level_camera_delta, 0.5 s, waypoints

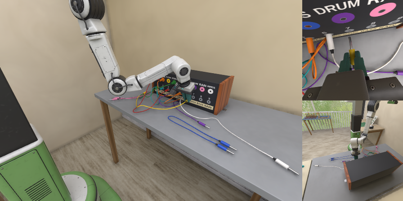R 207 369 748, 29 91 30, 72 0 -70, 13. Base. Camera 1289, -2 45 90, 100 3 0

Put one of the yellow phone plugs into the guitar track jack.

R518500517500500500487 B500500500
